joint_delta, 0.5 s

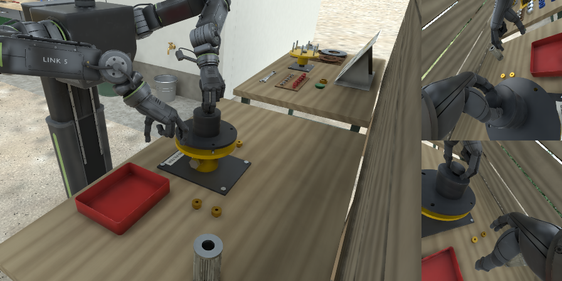R joints 117 61 -120 118 80 -46 31, 509 -197 204, 0 0 -100, 86 50 0, 69, tips 12 -1 105, 20 80 105, 6 82 105, -8 34 55, -18 33 50. L joints 116 29 -117 109 82 -40 42, 508 4 212, 0 0 -100, -71 70 0, 27, tips 13 -19 104, 20 -58 105, 6 -58 105, -8 -35 47, -18 -34 43. Torso joints 757. Base. Camera 906 -682 572, -42 75 -51, 86 51 4

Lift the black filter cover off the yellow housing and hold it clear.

R501500500501499499501498t500500500i500498501m500498500r500500500l501500500 L568553556487648424377485t501483495i499507498m499508497r500500500l500499499 B500500500
